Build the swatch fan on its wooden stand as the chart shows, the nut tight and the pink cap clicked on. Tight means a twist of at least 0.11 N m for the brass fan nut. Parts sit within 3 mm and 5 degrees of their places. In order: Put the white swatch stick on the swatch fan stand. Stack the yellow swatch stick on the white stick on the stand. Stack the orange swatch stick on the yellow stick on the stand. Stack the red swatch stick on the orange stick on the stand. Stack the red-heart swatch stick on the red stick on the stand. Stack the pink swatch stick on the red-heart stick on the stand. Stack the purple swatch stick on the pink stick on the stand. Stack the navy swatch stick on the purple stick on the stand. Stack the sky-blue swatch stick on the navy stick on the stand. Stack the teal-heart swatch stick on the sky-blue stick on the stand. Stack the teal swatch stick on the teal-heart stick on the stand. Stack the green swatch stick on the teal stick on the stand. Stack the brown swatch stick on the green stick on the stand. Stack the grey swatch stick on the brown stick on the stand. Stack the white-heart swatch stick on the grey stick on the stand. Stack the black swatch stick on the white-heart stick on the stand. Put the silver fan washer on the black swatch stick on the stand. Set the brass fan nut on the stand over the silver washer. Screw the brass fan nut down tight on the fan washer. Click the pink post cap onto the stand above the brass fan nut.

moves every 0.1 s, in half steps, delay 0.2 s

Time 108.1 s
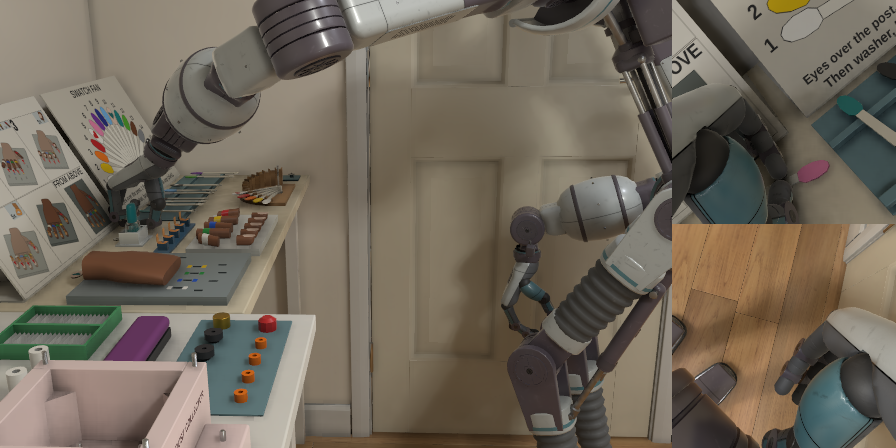C516 R619687668558577475428563529037t521529653i530587655m506587654e709584652 L396604609498600501597503476000t524454633i527430635m509446586e487505516

L503450509500484500500
L505448515500478500500
L504454519499472502500
L505468522497466501500
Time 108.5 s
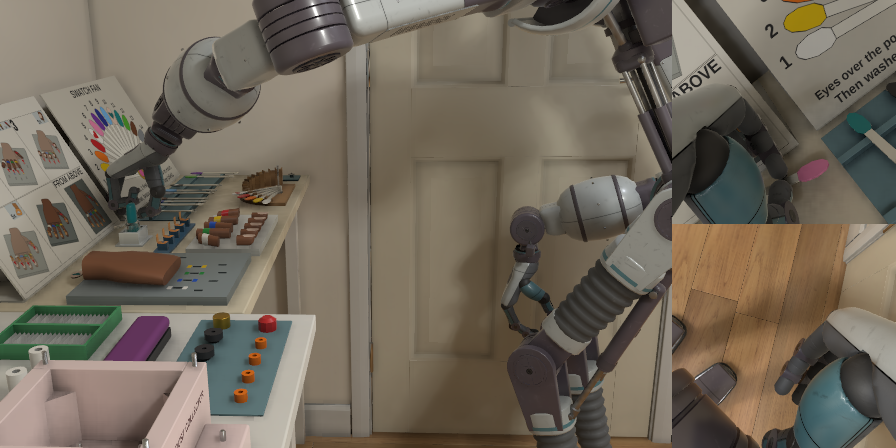C516 R619687667558577475428563529037t521529653i530587655m506587654e709584652 L396597610497600501598503482000t524454633i527430635m509446586e487503516

L506484523498464499500e480504537
L505494522498464499500e480508542
L505500522498462499500e479512546
L506504523497462501500e478516552
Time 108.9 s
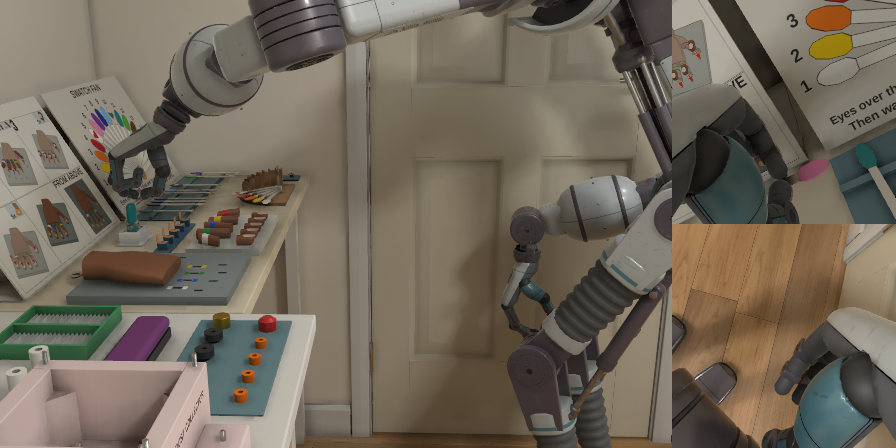C516 R619687668558577475428563529037t521529653i530587655m506587654e709584652 L397589615497600500600503506000t524454633i527430635m509446586e484503520

L506502523497462501500e479514551
L505500525497464501500
L505500525497464501500
L505500525498462499500
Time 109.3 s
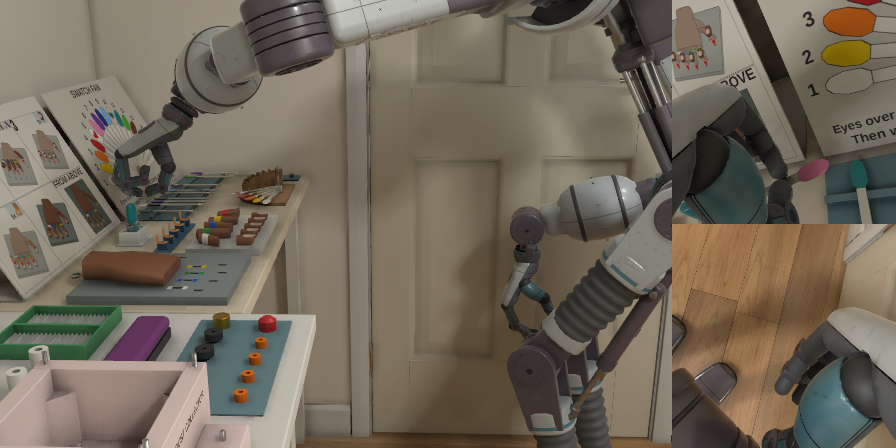C516 R619687667558577475428563529037t521529653i530587655m506587654e709584652 L398589619497600499594503533000t524454633i527430635m509446586e480506530

L506504523498462499500
L506502523497462501500
L506502523497464501500
L505502525498464499500e488508559
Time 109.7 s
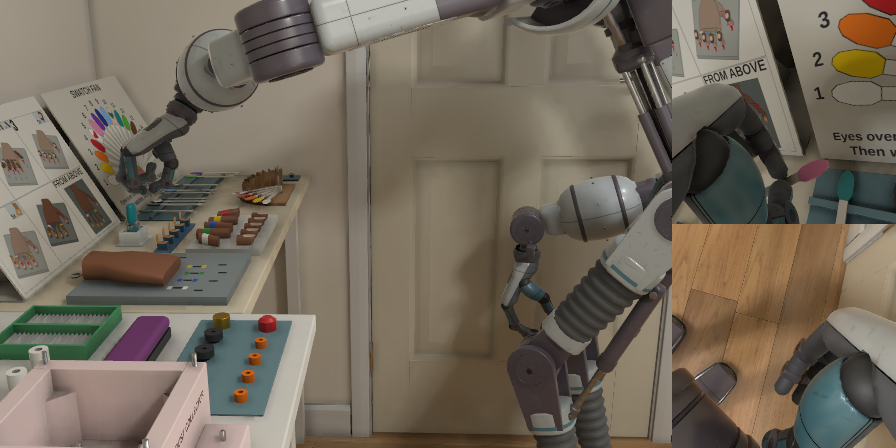C516 R619687668558577475428563529037t521529653i530587655m506587654e709584652 L399589624498600498581503558000t524454633i527430635m509446586e477509541

L505502525498462499500
L505500525497462501500
L506502523497464501500
L505500522498464499500
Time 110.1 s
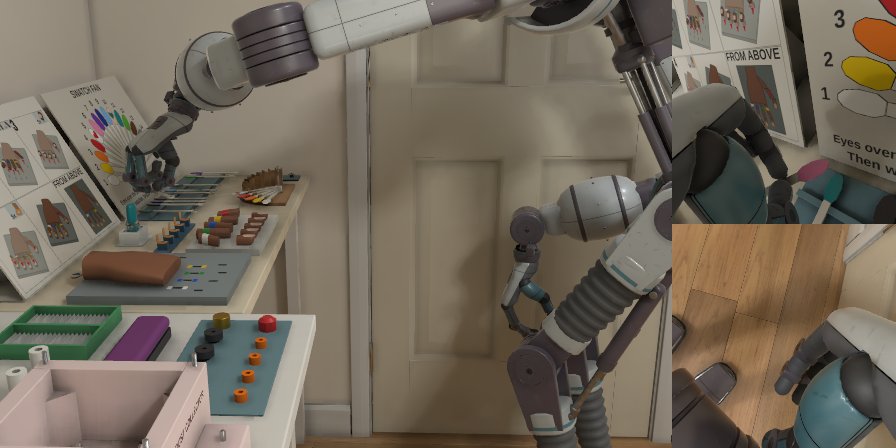C516 R619687668558577475428563529037t521529653i530587655m506587654e709584652 L401589629498600497562503578000t524454633i527430635m509446586e474512553

L505502522498462499500
L506502523498464499500
L506502523498464499500e500508559
L505500522497464501500e500504559
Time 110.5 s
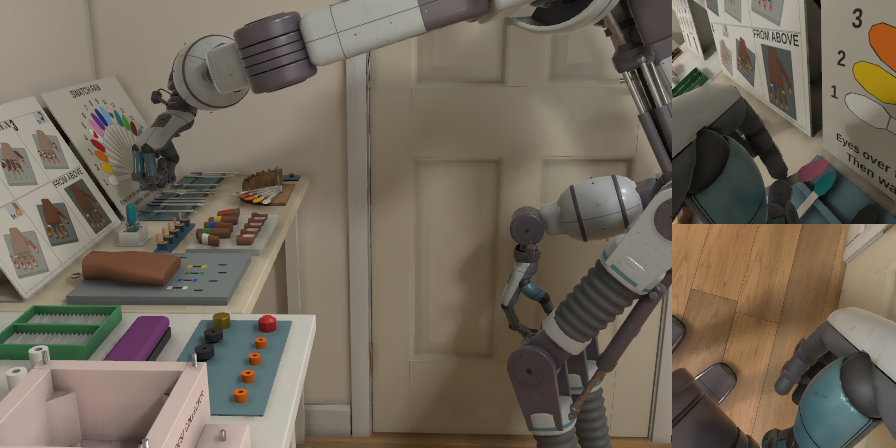C516 R619687667558577475428563529037t521529653i530587655m506587654e709584652 L402589634499600496538504592000t524454633i527430635m509446586e473516565

L505502522497464501500
L504518519498468499500
L505532515500476500500t501498500i501503499m500500499
L502546508499488502500
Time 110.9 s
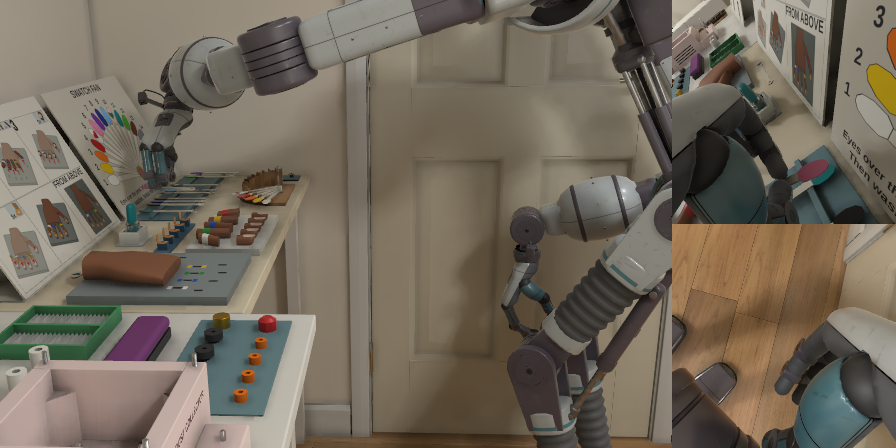C516 R619687667558577475428563529037t521529653i530587655m506587654e709584652 L403589639500600495512505599000t524454633i527430635m509446586e473518578

L501548503
L500540500500500500500
L500524500
L500512500
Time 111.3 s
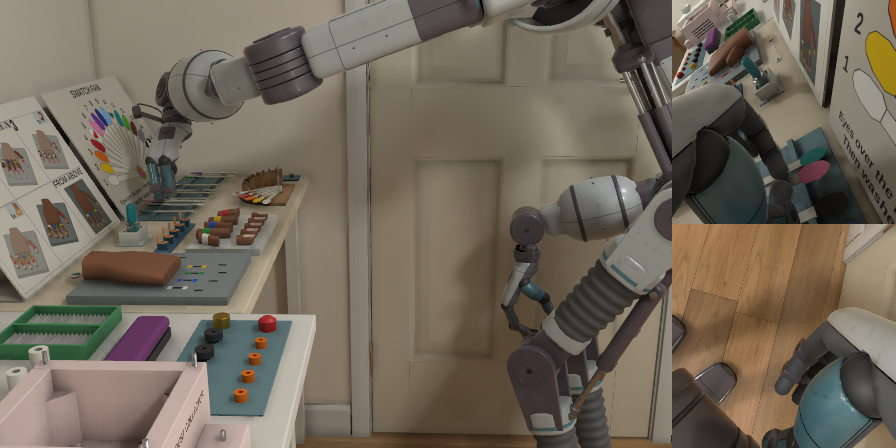C516 R619687668558577475428563529037t521529653i530587655m506587654e709584652 L404598641500600495500505600000t525454634i528431635m509446585e475523585

hold
hold
Lt500499499i500501499
Lt499500500i500501500
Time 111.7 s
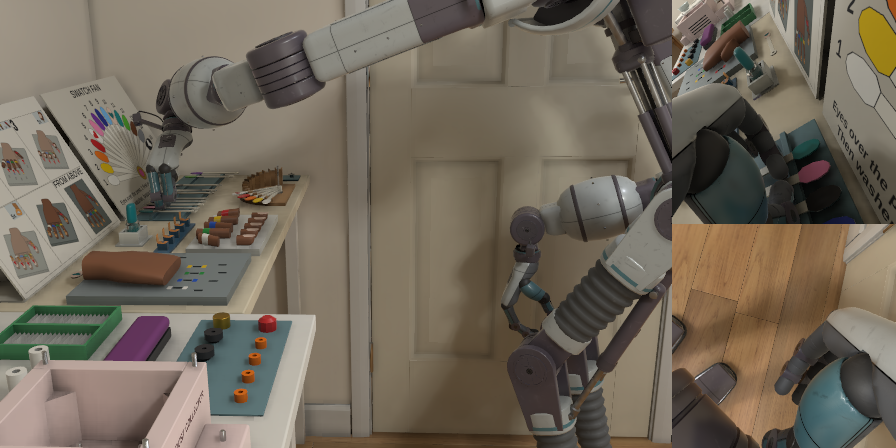C516 R619687668558577475428563529037t521529653i530587655m506587654e709584652 L404601641500600495500505600000t525454634i528431635m509446585e476524586

Lt500501500i500499500
hold
Lt500502500i500498500
Li500498500
Lt500503501i499497501
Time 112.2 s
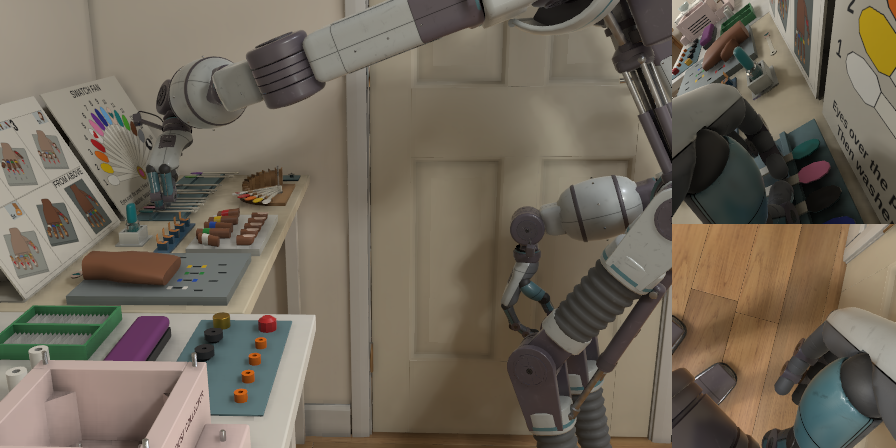C516 R619687667558577475428563529037t521529653i530587655m506587654e709584652 L404601641500600495501505600000t524455634i528430635m509446585e476524586

Lt500503501
L500494500t501503501
L500478500i500499500
L500462500500504500500t500501500m500500502e492478487
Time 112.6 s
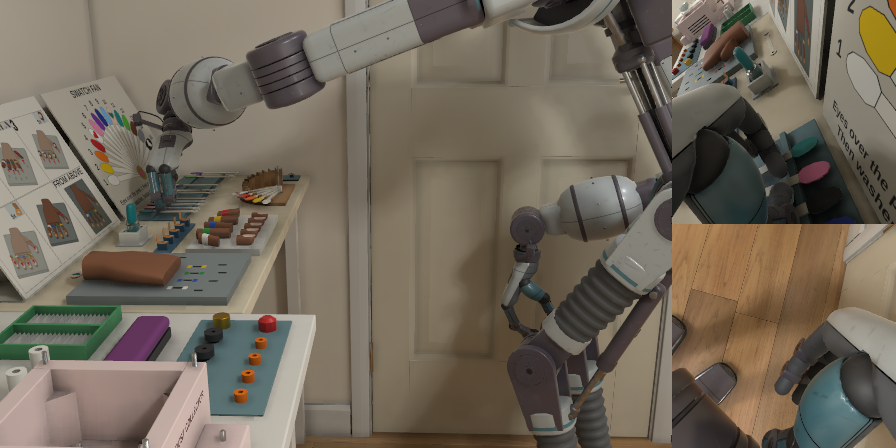C516 R619687667558577475428563529037t521529653i530587655m506587654e709584652 L404601641500600496501504600000t524456634i527428635m509446585e475524586

L500454500500512500500t499499499m500500504
L500462500500520500500m500500506
L503480499500528500500
L503494499501534498500t500499500m500500503
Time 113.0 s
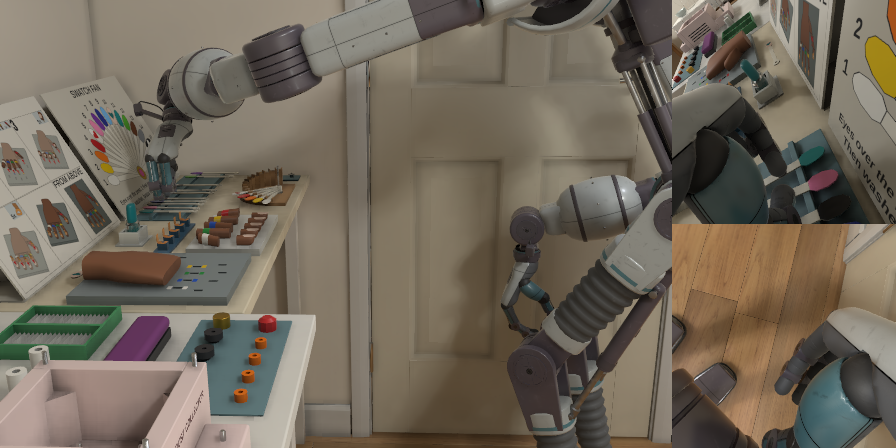C516 R619687668558577475428563529037t521529653i530587655m506587654e709584652 L404594641500600495505505600002t525458634i527427636m509446587e474520583

L500498500501536498500
L500500500500538500500
L501500498500538500500m500500501e497484457
L503500499502538501500
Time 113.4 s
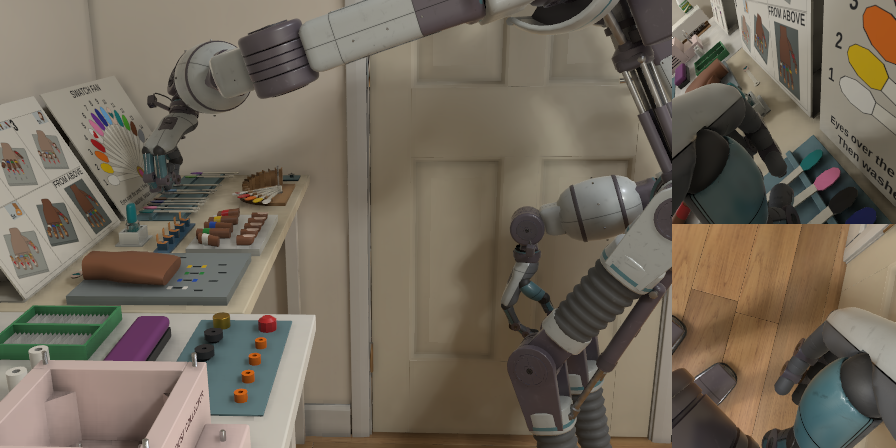C516 R619687667558577475428563529037t521529653i530587655m506587654e709584652 L404592641500600496528504596000t524457633i527427636m509446592e473518575

L502498501502536501500
L501500498501536498500
L500500500503538499500
L501500498503538499500
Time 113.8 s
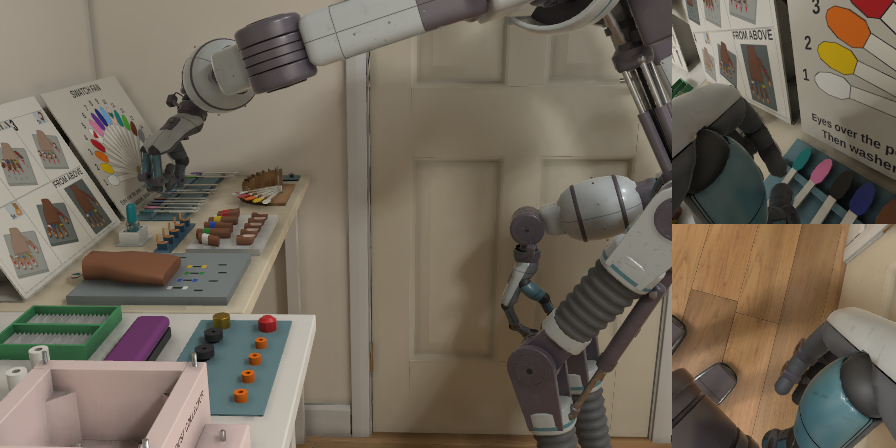C516 R619687668558577475428563529037t521529653i530587655m506587654e709584652 L404592641498600496554505584000t524457634i527427636m509446593e473516566

L501500498502538501500e502484456
L501500498502536501500
L500498500503536499500
L503500499501538498500
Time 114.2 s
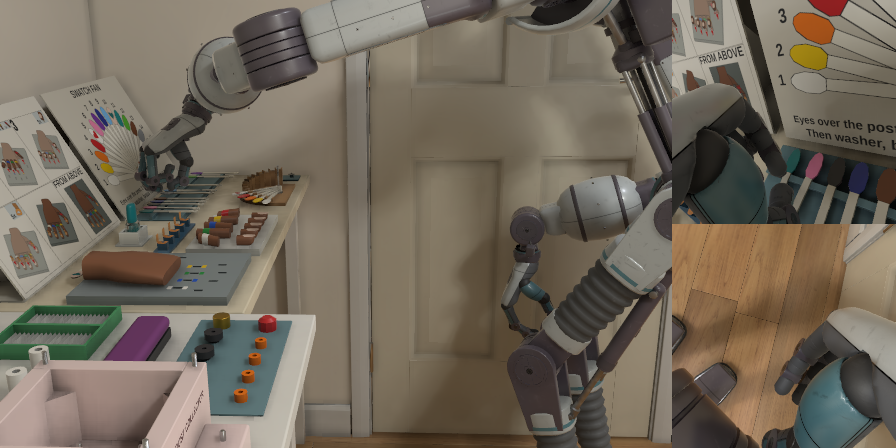C516 R619687668558577475428563529037t521529653i530587655m506587654e709584652 L404592641497600497576504565000t524457634i527427636m509446593e474513557

L501500498500538500500
L501500498502538501500
L500500500503536499500e506484458
L498500499503536499500
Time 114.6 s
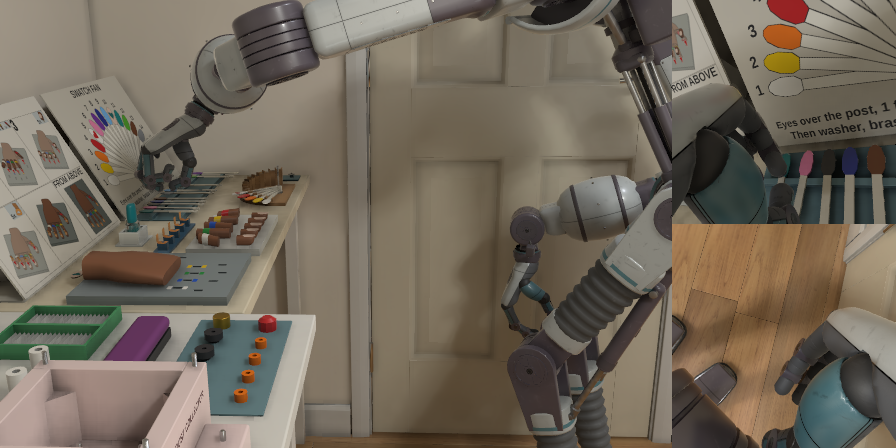C516 R619687668558577475428563529037t521529653i530587655m506587654e709584652 L405592641497600497591504541000t524457634i527427636m509446593e475511549

L500500500503538499500
L501500498503538499500
L501500498503538499500
L500500500503536499500
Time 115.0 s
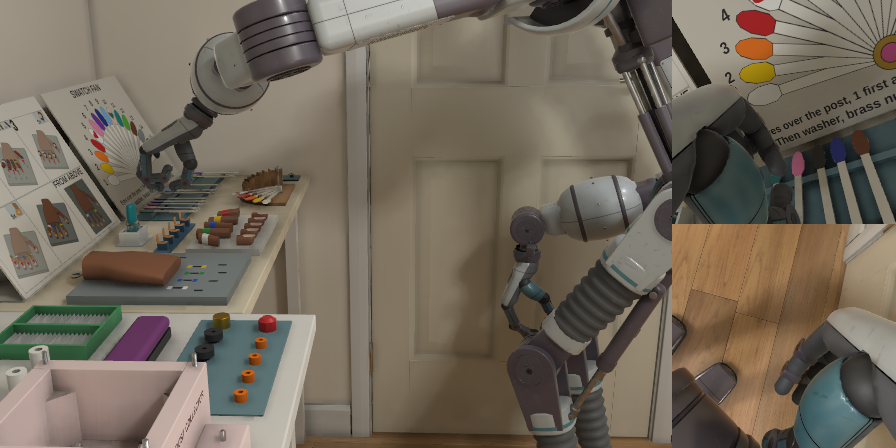C516 R619687668558577475428563529037t521529653i530587655m506587654e709584652 L405592641497600498599504514000t524457634i527427636m509446593e476508541

L498500499501536498500e508482469
L501500498501538498500
L499500497503538499500
L500500500503538499500
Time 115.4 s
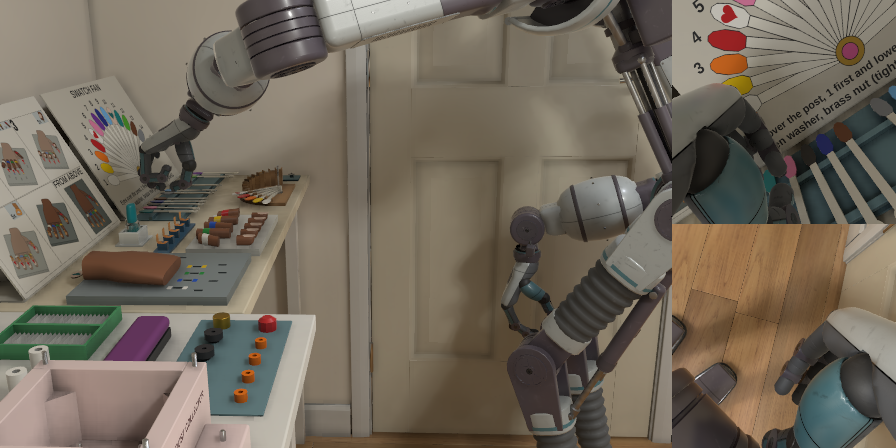C516 R619687668558577475428563529037t521529653i530587655m506587654e709584652 L405592641497600499599503486000t524457634i527427636m509446593e478506534

L500500500503536499500
L498500499503536499500
L498500499501538498500
L500500500501538498500e501482491
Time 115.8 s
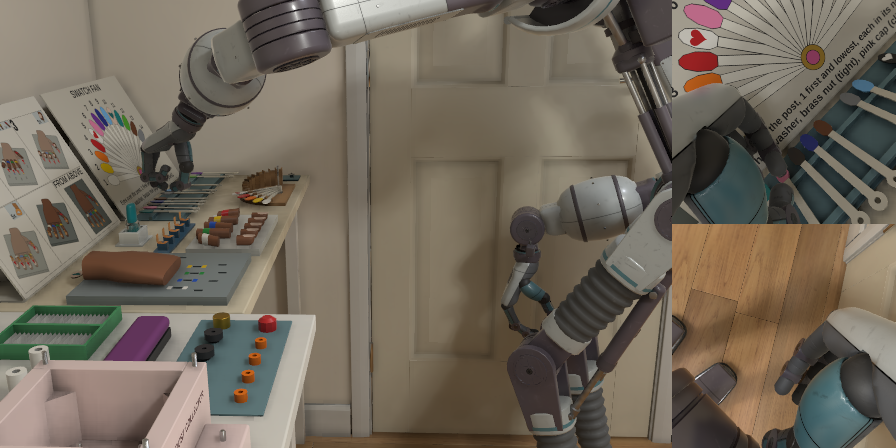C516 R619687667558577475428563529037t521529653i530587655m506587654e709584652 L405592641497600501590503456000t524457634i527427636m509446593e480504528

L500500500501536498500
L498500499501536498500
L500500500501538498500
L498500499503538499500
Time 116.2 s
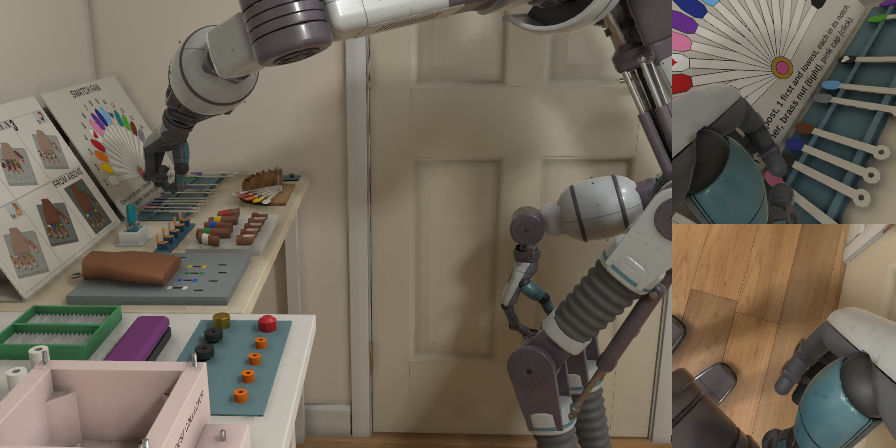C516 R619687668558577475428563529037t521529653i530587655m506587654e709584652 L405592641497600501576503435000t524457634i527427636m509446593e480501527

L500500500501538498500
L501502498501538498500
L500500500501538498500
L500500500501538498500
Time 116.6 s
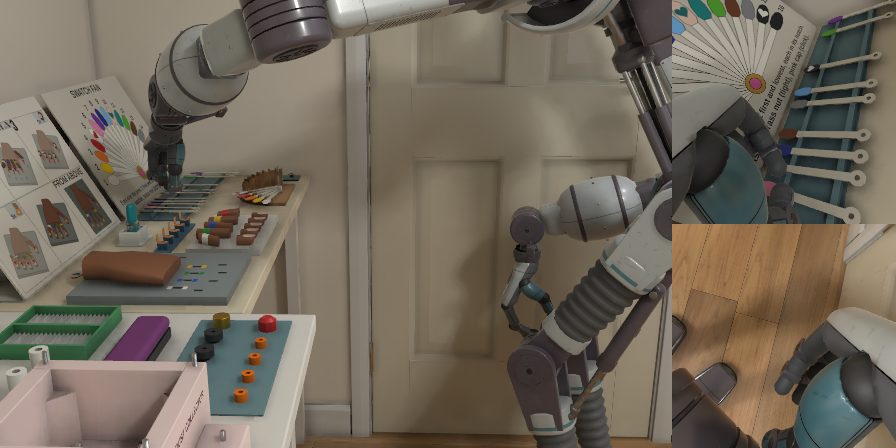C516 R619687667558577475428563529037t521529653i530587655m506587654e709584652 L406592641498600502551503414000t524457634i527427636m509446593e480501528

L502500501501538498500
L500502500500536500500e493514522
L500502500500536500500
L500502500500532500500
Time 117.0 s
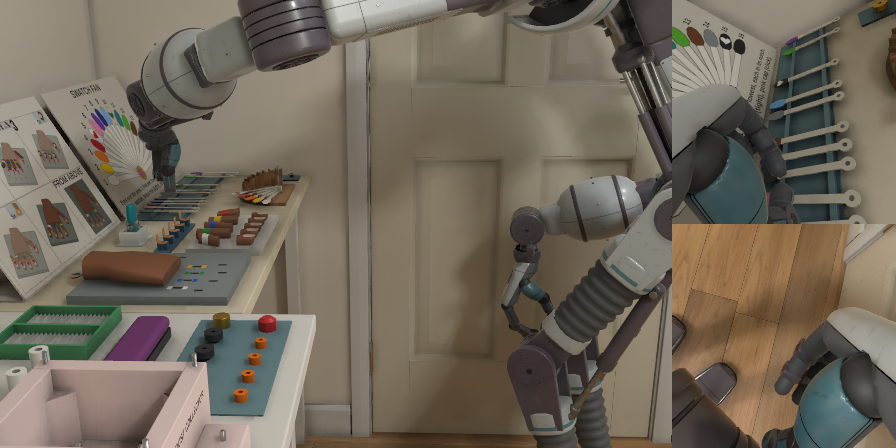C516 R619687668558577475428563529037t521529653i530587655m506587654e709584652 L406592641499600503529503404000t524457634i527427636m509446593e479504530

L502510501498526499500
L504516501498518499500
L504524501500510500500
L504522501500504500500
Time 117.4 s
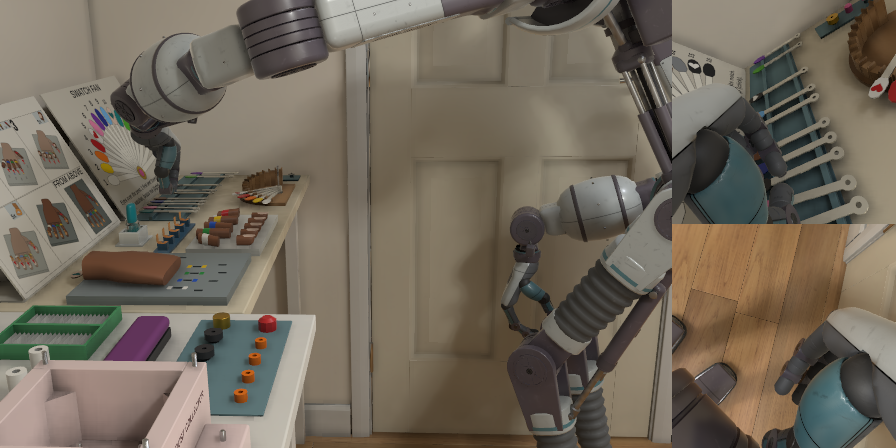C516 R619687668558577475428563529037t521529653i530587655m506587654e709584652 L406593641500600503505503400000t524457634i527427636m509446593e478507535

hold
hold
L500500500
hold
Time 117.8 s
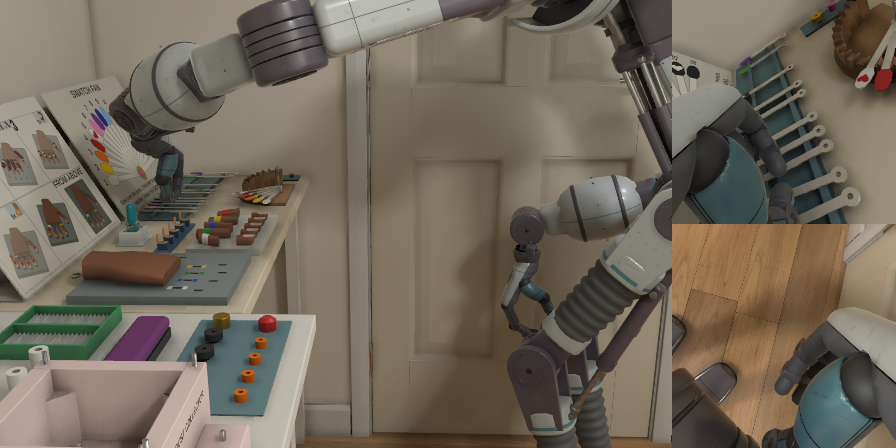C516 R619687668558577475428563529037t521529653i530587655m506587654e709584652 L407597641500600503501503400000t524457634i527427636m509446593e478510536

L500504500500504500500
L503510499501510498500
L504516498501512498500
L501518498
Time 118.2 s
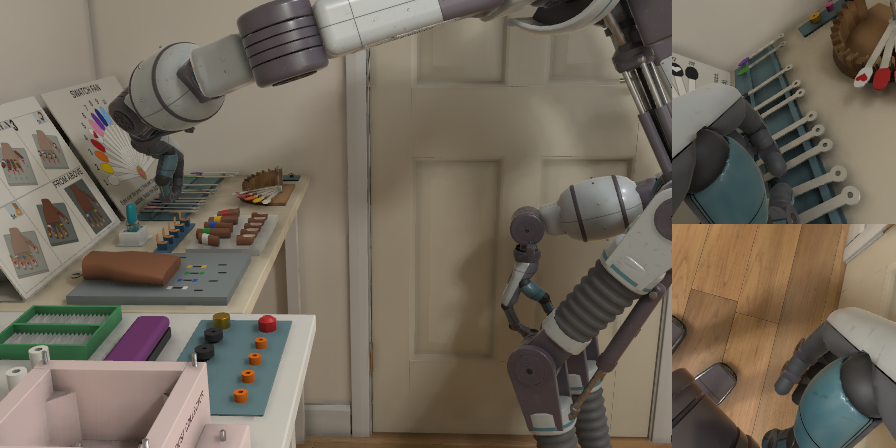C516 R619687668558577475428563529037t521529653i530587655m506587654e709584652 L407597641500600503498503400000t524457634i527427636m509446593e478510537

L500516500
L500512500
L500506500
L500504500
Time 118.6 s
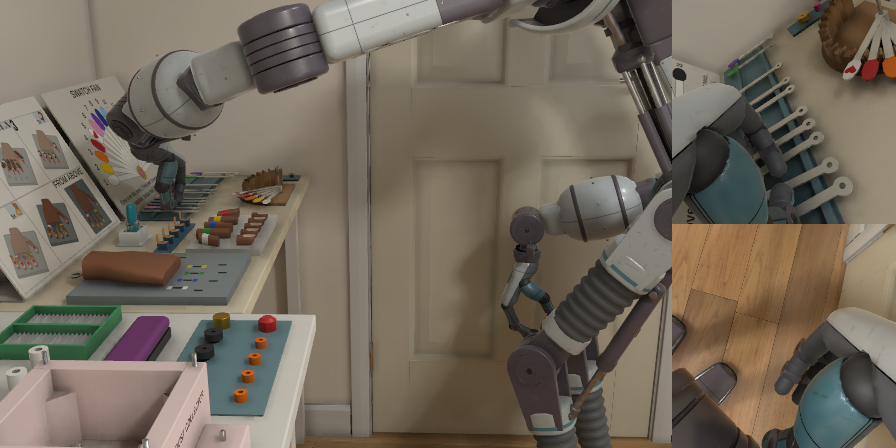C516 R619687668558577475428563529037t521529653i530587655m506587654e709584652 L407601641501600503494503400000t524457634i527427636m509446593e478513539

hold
hold
Lt500498500i500502500
L500502500t500495500i500505500
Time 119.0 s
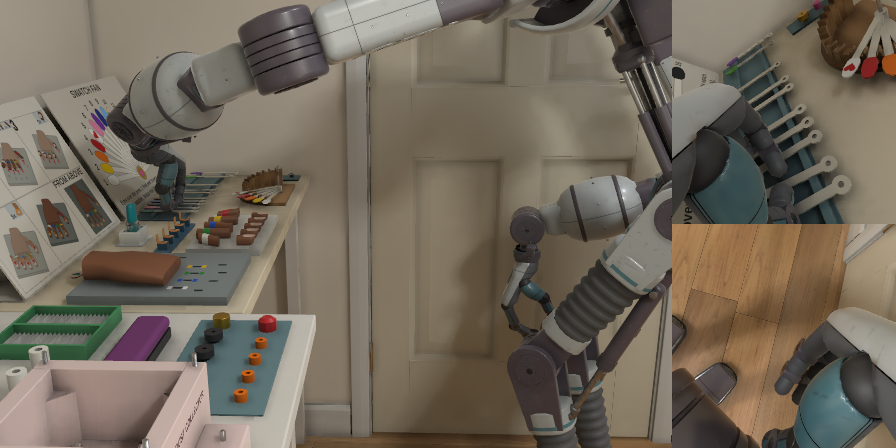C516 R619687668558577475428563529037t521529653i530587655m506587654e709584652 L407601641501600503494503400000t524457633i527427636m509446593e478513539

Li500505500
Lt500496500i501505500
Lt500500499i500502499
Lt500499498i500502498m500500497
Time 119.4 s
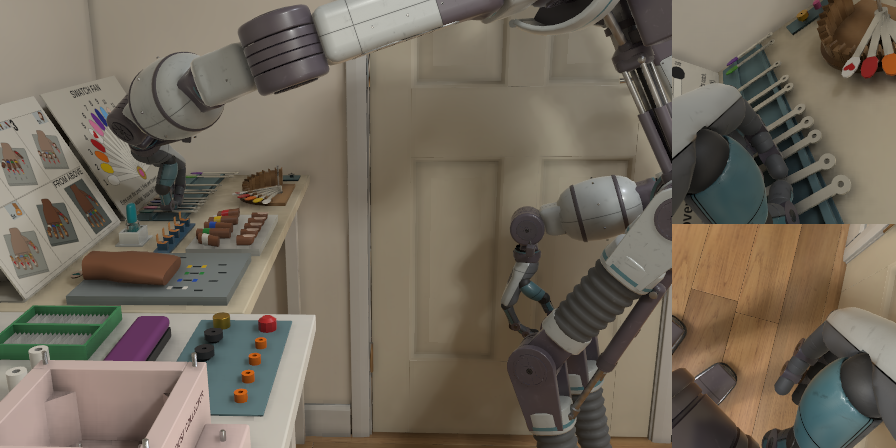C516 R619687668558577475428563529037t521529653i530587655m506587654e709584652 L407602641501600503494503400000t524454634i527430636m509446593e478513539

Lm500501496
Lm500501496
Lm500500496
L500498500
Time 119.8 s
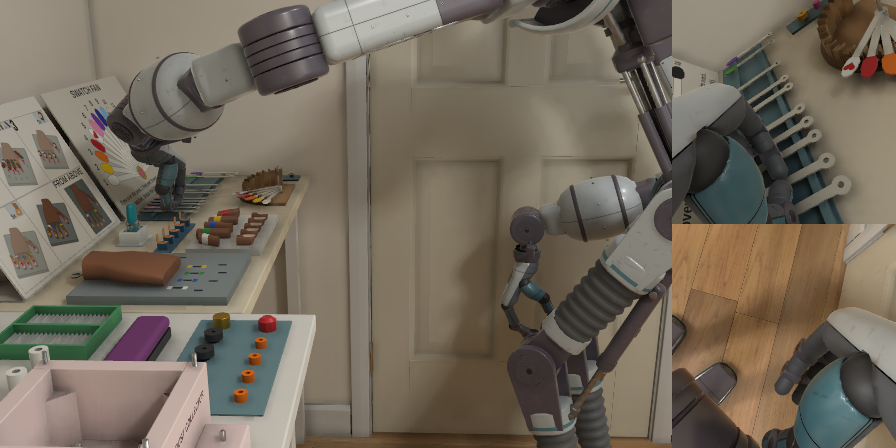C516 R619687668558577475428563529037t521529653i530587655m506587654e709584652 L407602641501600503494503400000t524454633i527431636m509446590e478513539

L500488500e498486496
L500474500
L507454504499498502500
L518444509499496502500
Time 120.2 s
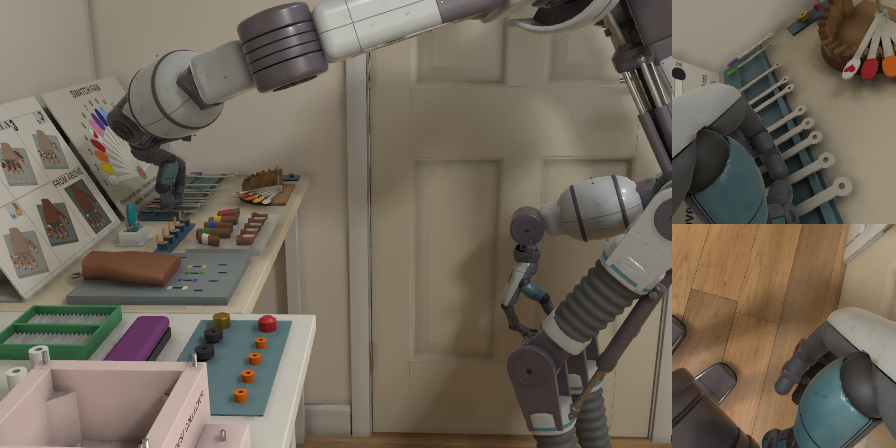C516 R619687667558577475428563529037t521529653i530587655m506587654e709584652 L407600641501600503494503400000t524454633i527431636m509446586e478512539

L528430519500492500500
L544426528500488500500
L562434540499480502500e505454467
L580452550499474502500e504454472
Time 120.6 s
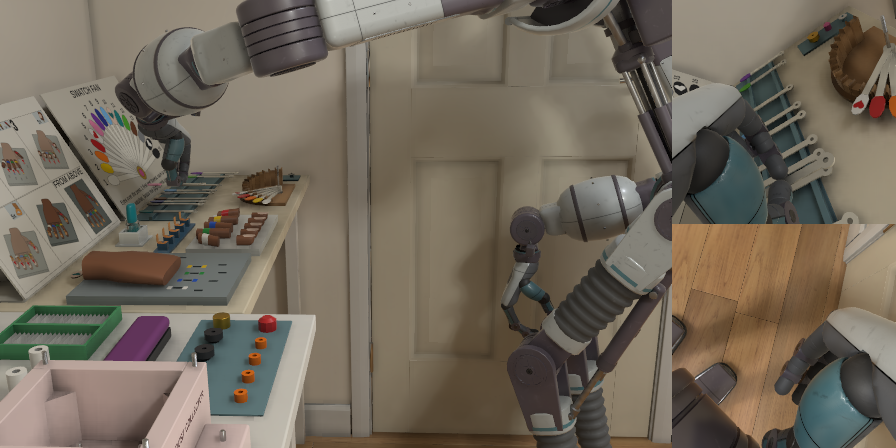C516 R619687667558577475428563529037t521529653i530587655m506587654e709584652 L412587644500600503499503400000t524454633i527431636m509446586e478506534

L585470553499470502500
L584486555499468502500
L581494555499468502500
L579496554499468502500
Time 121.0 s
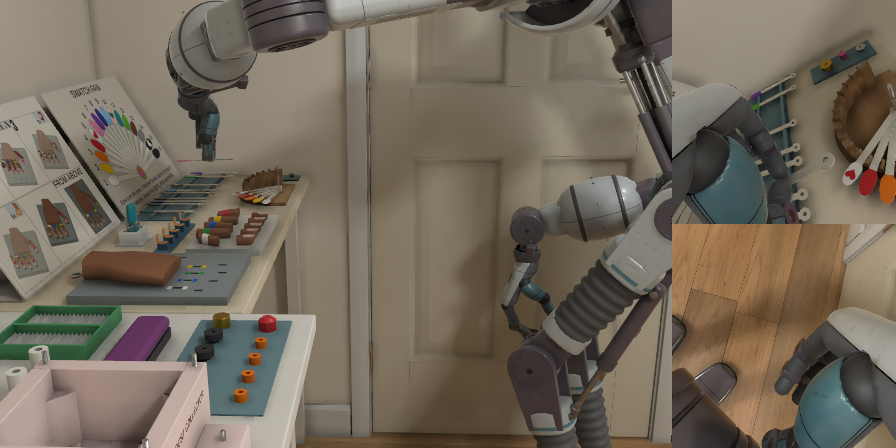C516 R619687667558577475428563529037t521529653i530587655m506587654e709584652 L428578654497600501519502402000t524454633i527431636m509446586e479497528

L572498547501474503500
L560502539501480503500e492504519
L544508528499488502500e492506523
L527510520
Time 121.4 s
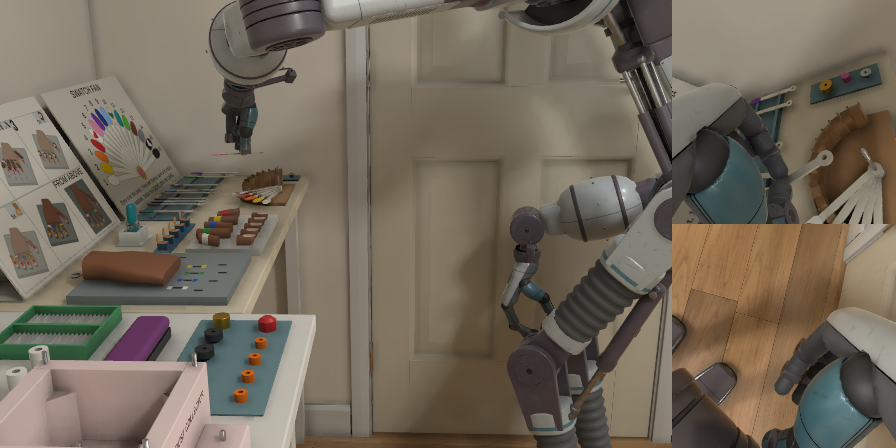C516 R619687668558577475428563529037t521529653i530587655m506587654e709584652 L445577665496600500539502408000t524454633i527431635m509446586e478497530

L515510510
hold
hold
L503508499503508499500
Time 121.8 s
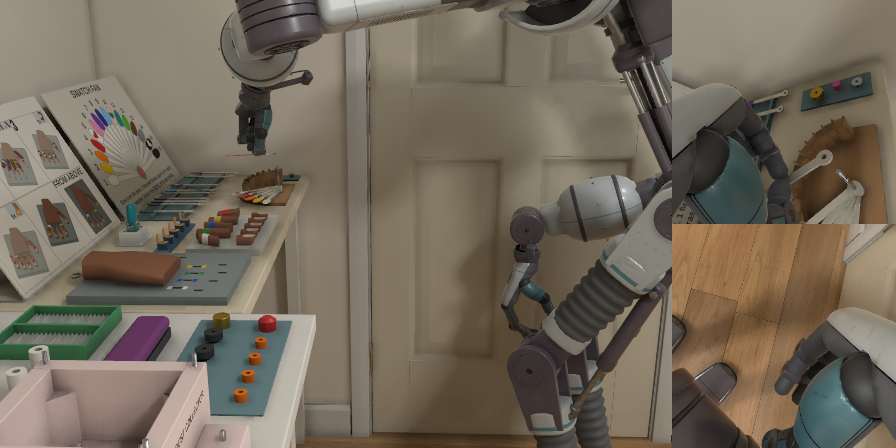C516 R619687668558577475428563529037t521529653i530587655m506587654e709584652 L450579669495600499542501409000t524454633i527431635m509446586e477498534

L504516498503516499500
L502516497500512500500
L500510500
L501512503
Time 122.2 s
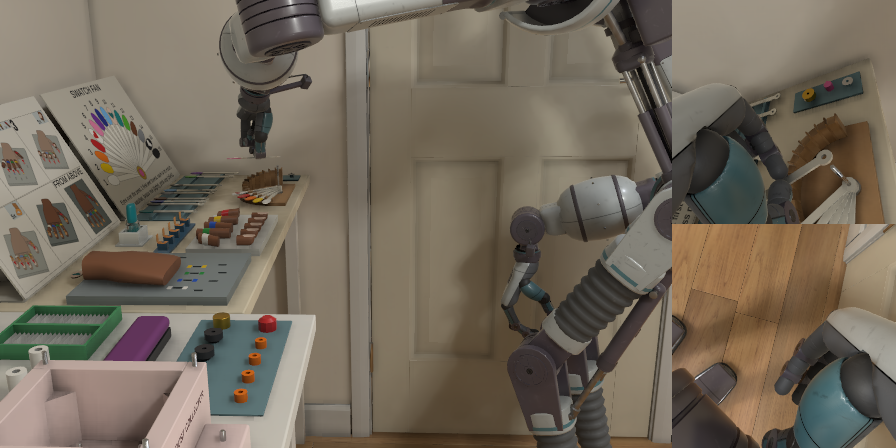C516 R619687668558577475428563529037t521529653i530587655m506587654e709584652 L450581669495600500536502407000t524454633i527431635m509446586e477499533

L500516500
L500516500
L500512500
L500510500
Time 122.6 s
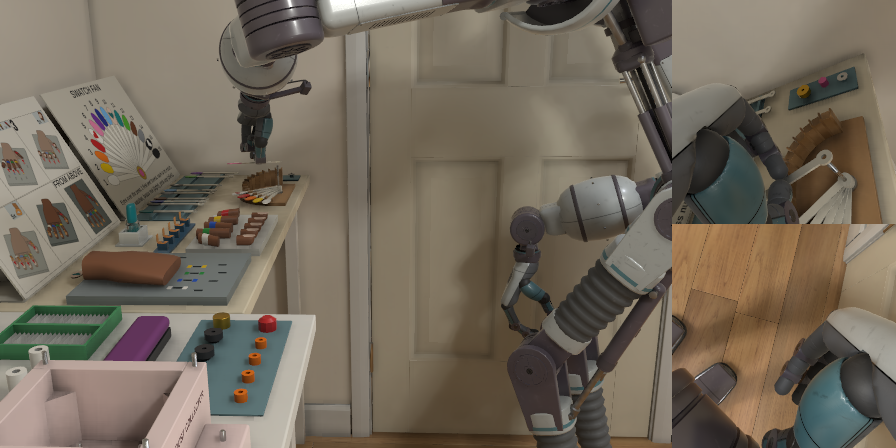C516 R619687668558577475428563529037t521529653i530587655m506587654e709584652 L450584669495600500535502406000t524454633i527431635m509446586e477500534

L498508499
L499506502
L499504502
hold
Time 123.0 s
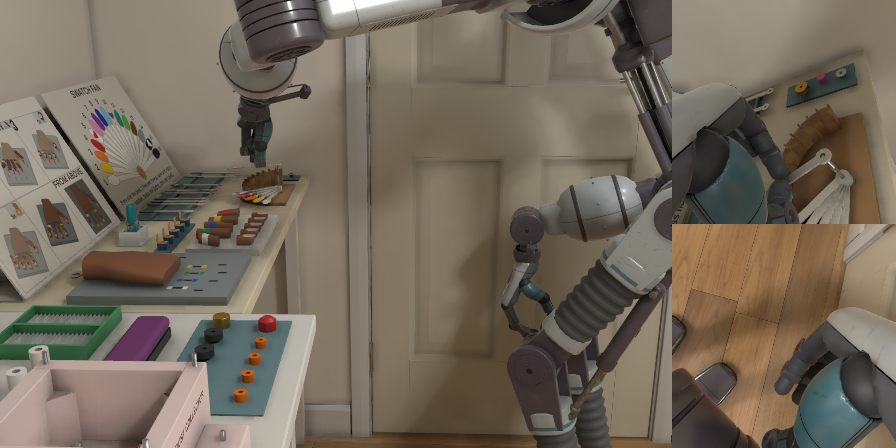C516 R619687668558577475428563529037t521529653i530587655m506587654e709584652 L450586669495600500535502406000t524454633i527431635m509446586e477501534

L499502497
L501502496
L502502497
L502500501
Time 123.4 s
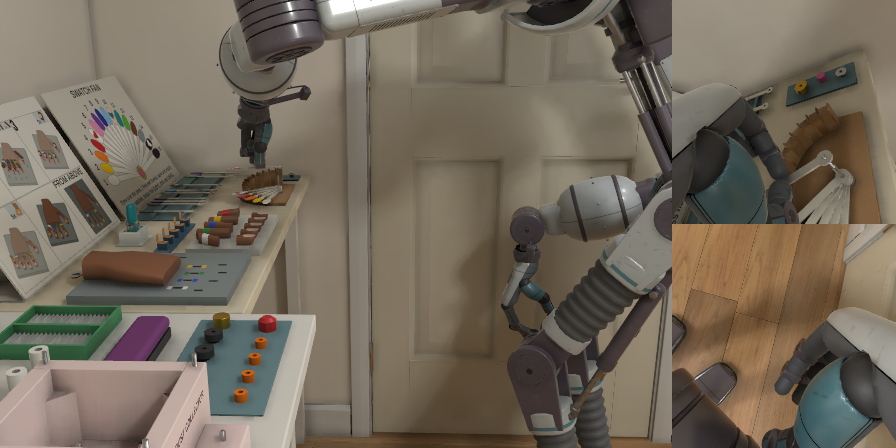C516 R619687668558577475428563529037t521529653i530587655m506587654e709584652 L450586669495600500535502406000t524454633i527431635m509446586e477501534

L502500504
L501502503
L499504502
L498504499
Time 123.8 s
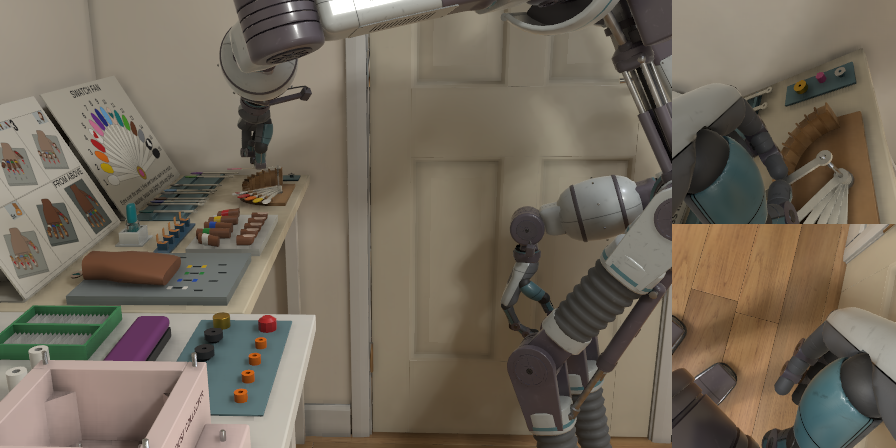C516 R619687668558577475428563529037t521529653i530587655m506587654e709584652 L451587669495600500535502406000t524454633i527431635m509446586e477501534

hold
L500502500
hold
hold
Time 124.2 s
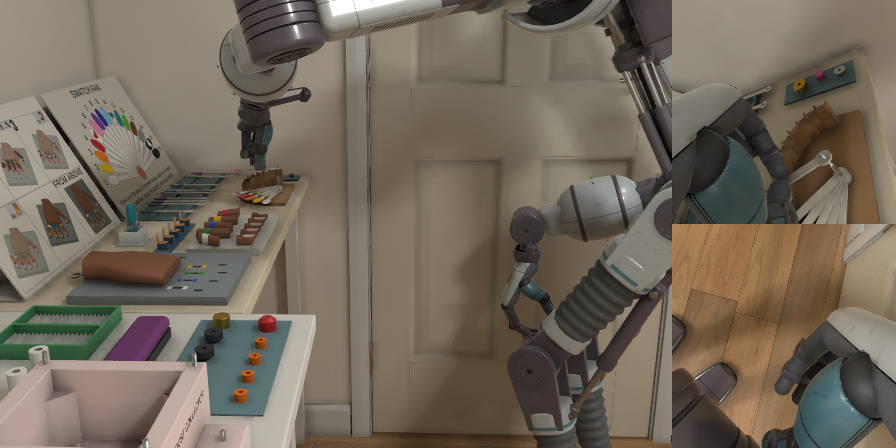C516 R619687668558577475428563529037t521529653i530587655m506587654e709584652 L450587669495600500535502406000t524454633i527431635m509446586e477502534

hold
L500504500506500499500
L501512498509500497500
L499530497
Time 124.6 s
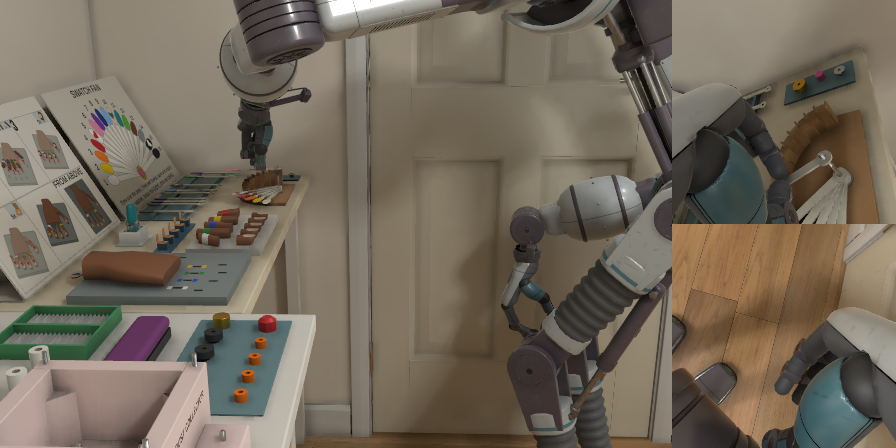C516 R619687668558577475428563529037t521529653i530587655m506587654e709584652 L450587669495600501535502406000t524454633i527431635m509446586e477502535

L500544500e500512507
L502534501
hold
hold
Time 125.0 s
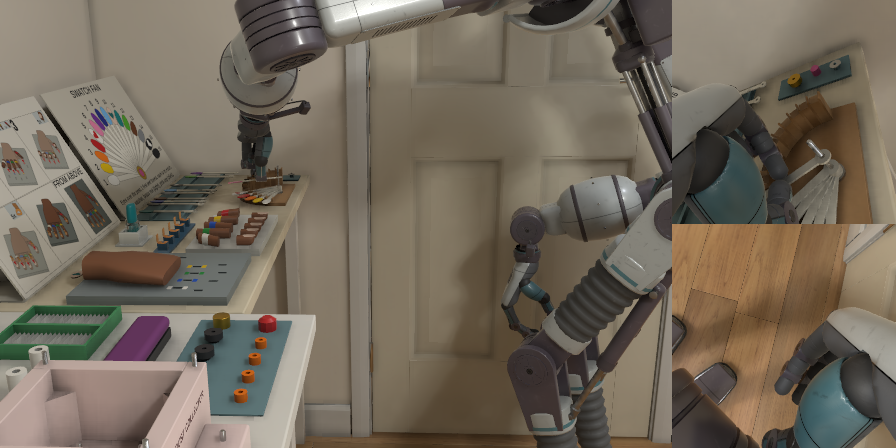C516 R619687667558577475428563529037t521529653i530587655m506587654e709584652 L450594669497600504535505406000t524454633i527431635m509446586e478504534

hold
L500500500
L499502502
L499512502502500501500
